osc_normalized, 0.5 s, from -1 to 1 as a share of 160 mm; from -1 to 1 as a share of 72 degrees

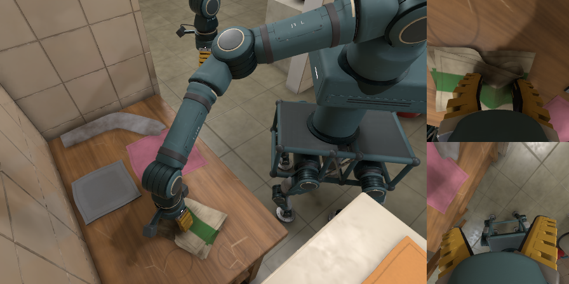R 518 20 757, 0 0 -100, 0 -100 0, 87. L 537 493 573, 1 0 -100, 91 -42 0, 50. Camera 367 764 1231, 12 -64 -76, -99 -16 -3

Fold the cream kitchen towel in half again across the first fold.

[0.000, 0.000, 0.000, 0.000, 0.000, 0.000, -1.00, 0.001, 0.000, 0.003, -0.002, 0.002, 0.000, 0.12]
